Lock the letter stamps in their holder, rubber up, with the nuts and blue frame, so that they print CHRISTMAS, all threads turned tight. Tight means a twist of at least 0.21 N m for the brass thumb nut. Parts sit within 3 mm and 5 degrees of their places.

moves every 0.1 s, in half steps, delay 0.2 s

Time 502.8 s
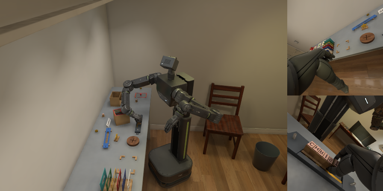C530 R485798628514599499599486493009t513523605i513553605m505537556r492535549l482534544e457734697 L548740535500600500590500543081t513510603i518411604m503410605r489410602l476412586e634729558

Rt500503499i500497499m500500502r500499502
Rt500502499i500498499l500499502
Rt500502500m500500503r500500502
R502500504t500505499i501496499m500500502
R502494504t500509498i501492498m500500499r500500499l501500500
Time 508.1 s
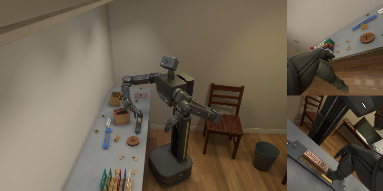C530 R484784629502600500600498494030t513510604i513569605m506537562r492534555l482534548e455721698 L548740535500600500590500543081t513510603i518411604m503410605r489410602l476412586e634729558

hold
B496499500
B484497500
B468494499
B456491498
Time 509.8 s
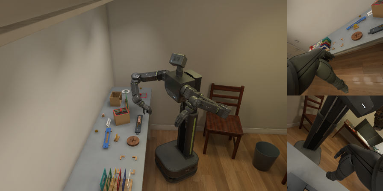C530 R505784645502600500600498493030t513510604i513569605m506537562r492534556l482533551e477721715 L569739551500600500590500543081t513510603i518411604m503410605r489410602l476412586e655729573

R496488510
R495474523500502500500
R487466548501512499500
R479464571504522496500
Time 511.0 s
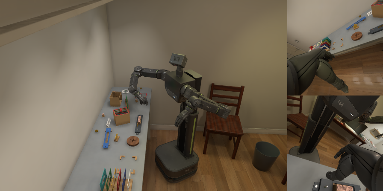C530 R496772672509600503590493458030t513510604i513569605m506537562r492534556l482533551e483716749 L569739551500600500590500543081t513510603i518411604m503410605r489410602l476412586e655729573

R464496607503544489500
R464504607503544489500
R464512607503546489500
R464520607503546489500
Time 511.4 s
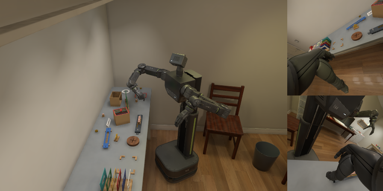C530 R490769687515599502577489438030t513510604i513569605m506537562r492534556l482533551e494715767 L569739551500600500590500543081t513510603i518411604m503410605r489410602l476412586e655729573

R466526605501546490500
R467532604501544490500
R467536604500546489500
R467542601498546490500
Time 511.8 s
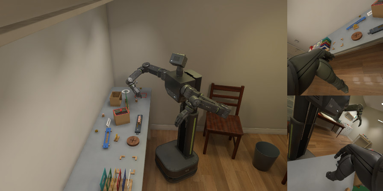C530 R483772707523597497555485418030t513510604i513569605m506537562r492534556l482533551e506717779 L569739551500600500590500543081t513510603i518411604m503410605r489410602l476412586e655729573

R468548600498546490500
R471556591498544490500
R478568573497542492500
R486572550500544492500
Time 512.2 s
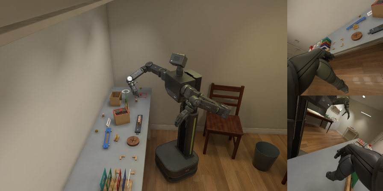C530 R478778721527596490533481408030t513510604i513569605m506537562r492534556l482533551e515718785 L569739551500600500590500543081t513510603i518411604m503410605r489410602l476412586e655729573

R494554527510562490500
R499530513521584484500e559498526
R502508504529600481500e580490532
R503500500529602481500
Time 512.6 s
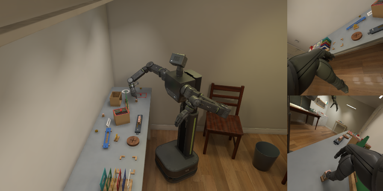C530 R474790733529594482502480402030t513510604i513569605m506537562r492534556l482533551e518718787 L568739551500600500590500543081t513510603i518411604m503410605r489410602l476412586e655729573

R501496499520576488500
hold
hold
R499498499
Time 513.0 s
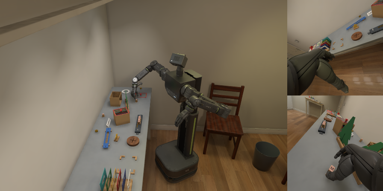C530 R474791733529594481450498414030t513510604i513569605m506537562r492534556l482533551e529717792 L569739551500600500590500543081t513510603i518411604m503410605r489410602l476412586e655729573

hold
hold
R500516503501504499500t500506500i500494500
R499534504501506499500t500512500i500489500
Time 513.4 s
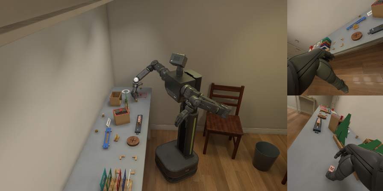C530 R474791733528594480444499417030t513510604i513569605m506537562r492534556l482533551e531716792 L569739551500600500590500543081t513510603i518411604m503410605r489410602l476412586e655729573

R497546506t500512500i500488500
R499544504i500495500
R500534503500502500500i500494499r500500499l500500499
R500520500t500499500i500497500r499500500
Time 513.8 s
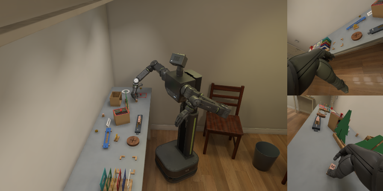C530 R474794733528594480442500418019t513517604i513561606m506537562r492534556l482533551e529717791 L569739551500600500590500543081t513510603i518411604m503410605r489410602l476412586e655729573

Rt500501500i500498500
Rt501506499i501494499r500500499
Rt500501500i500499500r501500500
Rt500502500i500497500
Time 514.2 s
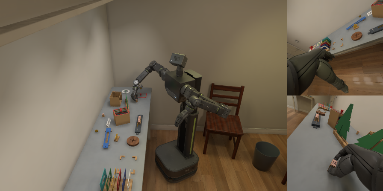C530 R473800734528594480441500419012t513522604i513555605m506537562r491534555l482533550e527717791 L569739551500600500590500543081t513510603i518411604m503410605r489410602l476412586e655729573

Rt500508498i501491497m499500499r500500499l500500499
Rt501514496i502485495m500500497r500500497l500500498
R501500501t501512496i502489496l501500498
R501496501t501510497i501491497m500500497r500500498l501501498
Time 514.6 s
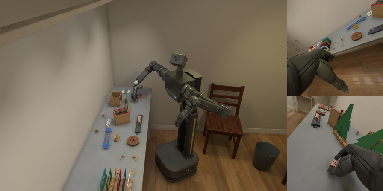C530 R473800734528594480441500419009t513523604i513553605m506537562r492534555l482533550e526717791 L569739551500600500590500543081t513510603i518411604m503410605r489410602l476412586e655729573

R501480501t501509498i501492498m500500497r500500498l501501498
R501458499500502500500r500500498l500500498
R503426491500510500500t501508498m500500497r500500498l500500498
R505400477500516500500i501492498r500500498l500500498
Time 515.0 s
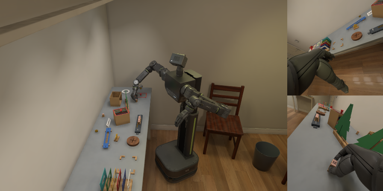C530 R473799734528594480441500419008t513524604i513552605m506537558r492534552l483534547e527717791 L569739551500600500590500543081t513510603i518411604m503410605r489410602l476412586e655729573

R506392453500524500500t500506499i501494498m500500498
R507396426500528500500t500504499i501495498r499501499l500501499e528482508
R509412401500532500500t500503499i500496499e503488500
R510426382500534500500i500497499m500500501r500501501l500500501
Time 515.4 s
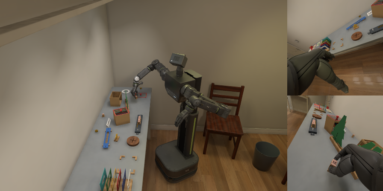C530 R474785731526594478435500424008t513524604i513553605m506537555r492534549l482534544e534714793 L569739551500600500590500543081t513510603i518411604m503410605r489410602l476412586e655729573

R510442371500534500500t501507499i501494499r500501501
R513454365499534499500r500501500
R513460363497534500500i501493498l500500499
R511466361497534500500i501493498m500500499
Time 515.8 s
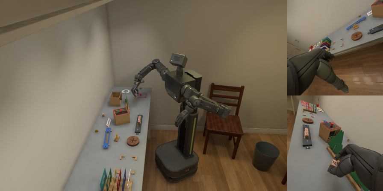C530 R475772713522594475422502437009t513524604i513553605m506537555r492535550l482534545e531712792 L569739551500600500590500543081t513510603i518411604m503410605r489410602l476412586e655729573

R511472361497534503500t500504499i500495499m499500500
R510482360497536503500t500503499i500497499m500500501r500500501l501500501e361538405
R511494358497536503500m500500502r500499502l501499502e357538383
R511504358499536501500t500502499i500498499m500500503l500499503e361540359
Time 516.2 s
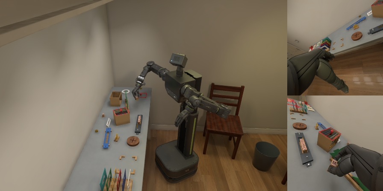C530 R477766690518594472412502452008t513524605i513553605m505537555r492535549l482534544e514717785 L569739551500600500590500543081t513510603i518411604m503410605r489410602l476412586e655729573

R512514360499534501500t500502500m500500503r500499502e375538339
R514524361499534501500t500504499i500496499e391526324
R517530361499534501500t500508498i501492498m499500500l501500500e408500312
R517536364500534500500m500500498r500501498l501501498e426456299
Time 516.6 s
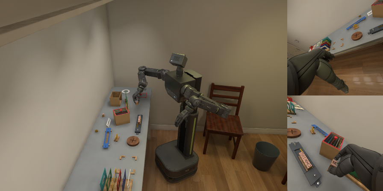C530 R478767666511594469404502471009t513523604i513553605m505537558r492534551l482533547e491724763 L569739551500600500590500543081t513510603i518411604m503410605r489410602l476412586e655729573

R517540367500532500500t501507498r500500498e449430293
R514546372500532503500m500500498r500500498e474426295
R512554387500530503500t501506499i501494499m500500498r500501498l500500499e497440312
R511562405499528501500e515458334
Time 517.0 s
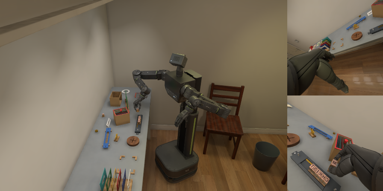C530 R481773643505594468401502490008t512524604i513553605m505537557r492535550l482534546e478720730 L569739551500600500590500543081t513510603i518411604m503410605r489410602l476412586e655729573

R507562438500520500500e519472379
R505554469500512500500t501505499i501495499r500500501e517486422
R503534491500506500500t500503499i500496499m500500501l500500501e510494460
R501518501i500497499m500500502r500499502e504502484
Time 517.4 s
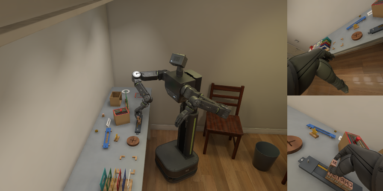C530 R482782627500595467400501504008t513524604i513553606m505537555r492535549l482534545e478712702 L569740551500600500590500543081t513510603i518411604m503410605r489410602l476412586e655729573

Rt500502500i500498499m500500503r500499502l500500502e503500491
Rt500502500m500500503r500499502l500499502
Rm500500503r500500502
Rt500502500i500498500r500500502l501499502
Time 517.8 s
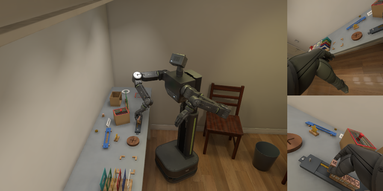C530 R482787624498595468400501508009t513523604i513553605m505537557r492534551l482534546e480711697 L569739551500600500590500543081t513510603i518411604m503410605r489410602l476412586e655729573

R503504503t500501500m500500502
R503512503499500501500
R502526504r500500501
R502540504i500499499
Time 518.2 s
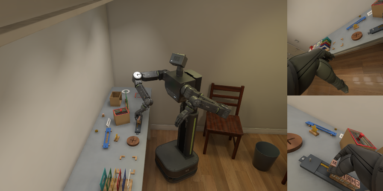C530 R483788624499595468400501508009t512523605i513553606m506536560r492534553l482533548e480711697 L569740551500600500590500543081t513510603i518411604m503410605r489410602l476412586e655729574

R502544504l500500501
R500536503m500500501
R503522503i500499500
R503512503t500503499i500498500
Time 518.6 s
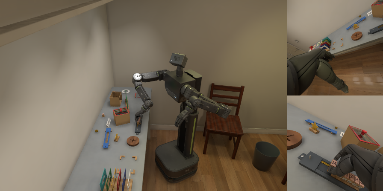C530 R483793624498594467400501508010t512523605i513553605m506537561r492534554l483533549e480715696 L569740551500600500590500543081t513510603i518411604m503410605r489410602l476412586e655729574

R506506503i501497500m500500499l500500499
R503506503r500500499e503500491
R502506504
hold
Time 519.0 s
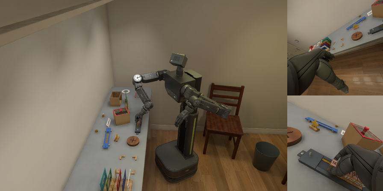C530 R483796624498594467400501508009t513523605i513553606m506536561r492534554l482533549e480717696 L569740551500600500590500543081t513510603i518411604m503410605r489410602l476412586e655729574

Rt501502500
Ri500498499r500500501
Rt500501500l500500501
Rm500500501
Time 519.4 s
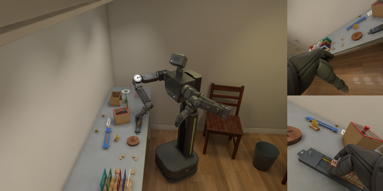C530 R483797624498594467400501508009t513523604i513553606m506536560r492534553l482533548e480717695 L569740551500600500590500543081t513510603i518411604m503410605r489410602l476412586e655729573

Ri500499500
R501500501t500501500m499500500l500500499
Rt500499500i500501500m500500499l500500499
Ri500501500
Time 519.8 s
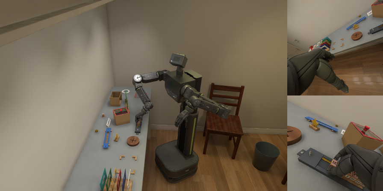C530 R483797624498594467400501508009t513523605i513553605m506536561r492534554l482533549e480717695 L569740551500600500590500543081t513510603i518411604m503410605r489410602l476412586e655729573

R500496503t500498500i500502500
R500484503t500497500i500503500
R500468503t500494500i500506500
R500448503t500490500i500511500m500500501l500500501
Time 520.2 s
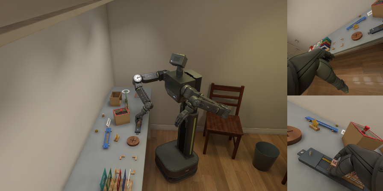C530 R483797624498594467400501508011t513522605i513555606m506537560r492534554l482533548e480717695 L569740551500600500590500543081t513510603i518411604m503410605r489410602l476412586e655729573

R501436501t500490500i500511500m500500502r500500501e500444506
R501438501e504434498
R501448501e506442497
R501468501i499501500l501500501e504462498
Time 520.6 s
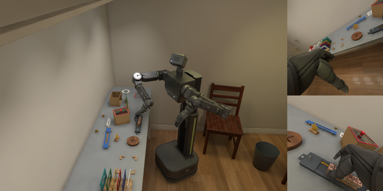C530 R483789624498594467400501508027t513512605i513566606m506536562r492534555l482533549e480713697 L569740551500600500590500543081t513510603i518411604m503410605r489410602l476412586e655729573

R500484503
hold
hold
hold
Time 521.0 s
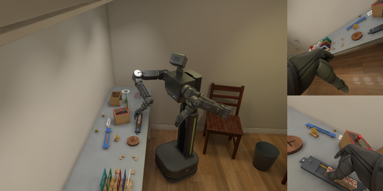C530 R483784624498594467400501508030t513509605i512568606m506536562r492534555l482532550e481705696 L569740551500600500590500543081t513510603i518411604m503410605r489410602l476412586e655729573

B500500501
B504497510
B510492527
B517487544
B521484555
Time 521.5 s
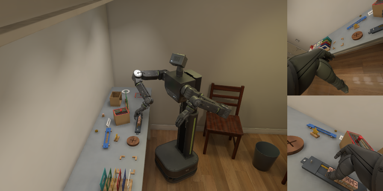C530 R483784623498594467400501507031t513509605i512568606m506536562r492534555l483533550e480705695 L570739551500600500590500544081t513510603i518411604m503410605r489410602l476412586e656729574

R497500503 B523483560
B521483557
B517486546
B511491530
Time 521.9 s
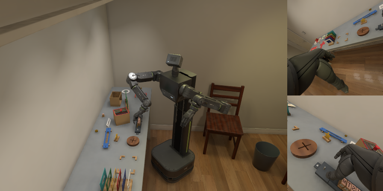C530 R482784609504594467400501492031t513509605i512568606m506536562r492534555l483533550e468705680 L579739551500600500582500557081t513510603i518411604m503410605r489410602l476412586e661729587

hold
hold
R503496503 B500500500
R494484506
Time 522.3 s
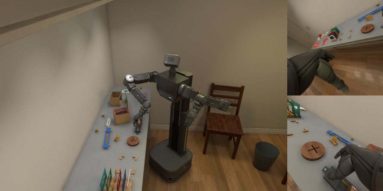C530 R483784600507594468402501482031t513509605i512568606m506536562r492534555l483533550e462705669 L585740552500600500576500565081t513510603i518411604m503410605r489410602l476412586e663729596

R482468513
R461450529504496501500
R442436544507494501500e478444570
R428426555511490503500
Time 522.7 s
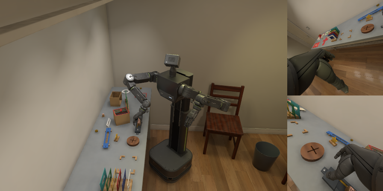C530 R482782601507594468402501482031t513509605i512568606m506536562r492534555l483533550e461704670 L585740552500600500576500565081t513510603i518411604m503410605r489410602l476412586e663729596

R418420563514488503500
R414418564516488504500
R410418566517488505500e491446605
R410418566517488505500e498452603
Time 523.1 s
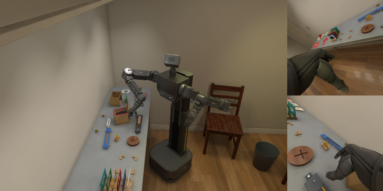C530 R469769610507596475403500476031t513509605i512568606m506536562r492534555l483533550e457694684 L585740552500600500576500565081t513510603i518411604m503410605r489410602l476412586e663729596

R410418566517486505500e502458602
R408424567516486507500e505470599
R405432570516486507500e505482593
R400452573516488507500
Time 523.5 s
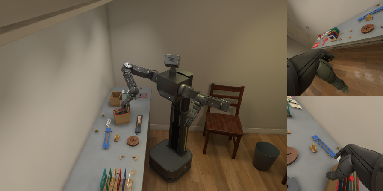C530 R454755620505599484405500469031t513509605i512568606m506536562r492534555l483533550e456686702 L585740552500600500576500565081t513510603i518411604m503410605r489410602l476412586e663729596

R396472577516488507500e496528585
R394500579516488507500e492546575
R396524577516488507500e489562570
R400548576511490505500e490564557
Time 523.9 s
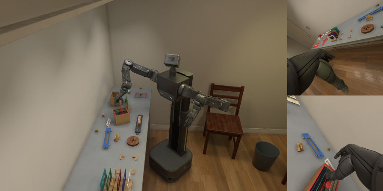C530 R437748632503600493408500462031t513509605i512568606m506536562r492534555l483533550e456685717 L585740552500600500576500565081t513510603i518411604m503410605r489410602l476412586e663729596

R404564571507494504500e491572553
R408574570
R410578568
R411580570
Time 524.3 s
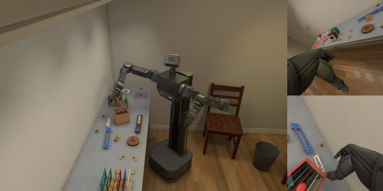C530 R420756644501600499410501457031t513509605i512568606m506536562r492534555l483533550e454696728 L585739552500600500576500565081t513510603i518411604m503410605r489410602l476412586e663729596

R412580568
R414584567500500503500
R418586563
R429588554
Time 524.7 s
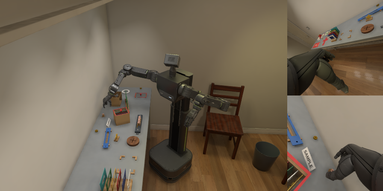C530 R405769655501600500410501457031t513509605i512568606m506536562r492534555l483533550e454705733 L585739552500600500576500565081t513510603i518411604m503410605r489410602l476412586e663729596

R443586542
R464576526
R482562513
R494538506
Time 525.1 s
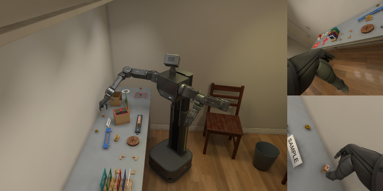C530 R393784664500600500410500457031t513509605i512568606m506536562r492534555l483533550e453711733 L585739552500600500576500565081t513510603i518411604m503410605r489410602l476412586e663729596

hold
hold
R503500500
hold
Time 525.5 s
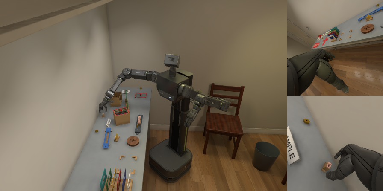C530 R391791665500600500410500457031t513509605i512568606m506536562r492534555l483533550e452714731 L585739552500600500576500565081t513510603i518411604m503410605r489410602l476412586e663729596

hold
R499500499506498503500
R497502497511496505500
R497500497511496505500
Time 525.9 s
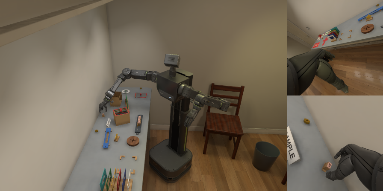C530 R391791665500600500410500457031t513509605i512568606m506536562r492534555l483533550e452715731 L585739552500600500576500565081t513510603i518411604m503410605r489410602l476412586e663729596

hold
R501498501504500501500
hold
hold
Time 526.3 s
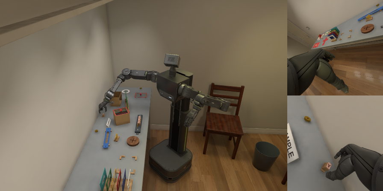C530 R391791664497600505411500455031t513509605i512568606m506536562r492534555l483533550e452714729 L585739552500600500576500565081t513510603i518411604m503410605r489410602l476412586e663729596

hold
R500516497507498504500t500506500i500495500
R498532496513496507500t500511500i500489500
R498544496t500512500i500488500
R499544499507498504500t500511500i500493500
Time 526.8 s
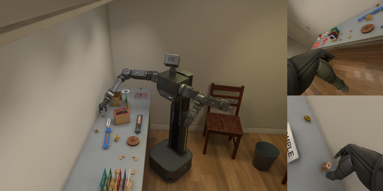C530 R391791665497600506410500455030t513509605i512568606m506536562r492534555l483533550e452714728 L585739552500600500576500565081t513510603i518411604m503410605r489410602l476412586e663729596

R501534501t500505500i500495500e498528490
R500520503t500501499i501496499e500524497
R502510504t500507498i501490498m500500499r500500499l500500499
Rt500502500i500499500m499500500r499500500l500501500
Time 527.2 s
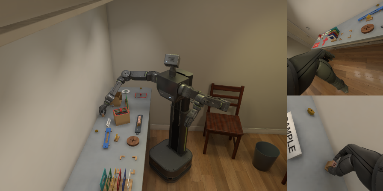C530 R390798664494599512411500454011t513523605i512556606m506536562r492534555l483533550e451718724 L585739552500600500576500565081t513510603i518411604m503410605r489410602l476412586e663729596

R501500501t500503499i500497499
Rt501507498i501493498m500500499r500500499l500500499
Rt501508498i501491498m500500497r500500497l500500498
Rt501507498i501493498
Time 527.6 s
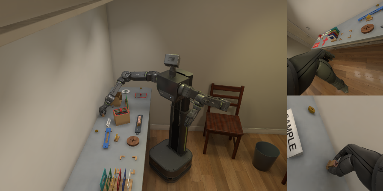C530 R390800664493599512411500454009t512524605i513554605m505536562r491534555l482533550e451720724 L585739552500600500576500565081t513510603i518411604m503410605r489410602l476412586e663729596

Ri501493498m500500497l501500498
Rt501506499i501495499m500500497r500500498l501500498
R503498500t500505499r500500498
Rm500500498r500500498l500500498
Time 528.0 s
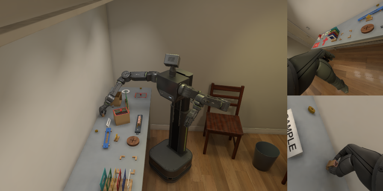C530 R390800664493599512411500454008t513524604i513552605m505537559r491534552l482533548e451720724 L585739552500600500576500565081t513510603i518411604m503410605r489410602l476412586e663729596

Rt500504499i500496499r500501498l500501499
Rt500503499i500497499r500501500
Rt500502500i500498499m500500501l500500501
Rt500502500m500500502r500500502
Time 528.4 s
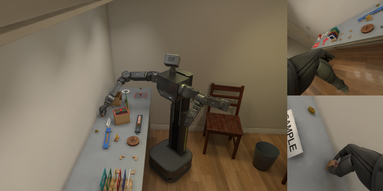C530 R390800664493599512411500454008t513524604i513553605m505537556r492534550l482533545e451720724 L585739552500600500576500565081t513510603i518411604m503410605r489410602l476412586e663729596

Rl500499502
R501490501t501505499i501497499l500500501
R501472501i501496499
R504446501500494500500l500500499
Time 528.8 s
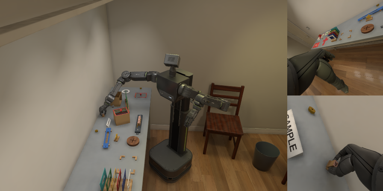C530 R390800664494599512411500454009t513523605i513553605m505537558r492535551l482533546e451720724 L585739552500600500576500565081t513510603i518411604m503410605r489410602l476412586e663729596

R506420500499484501500t500506499i500494499m500500499r500500499
R515402495499470501500t500507498m500500498r500500498l500501498
R528394491499462501500
R543394483499456501500t501505499i501495499
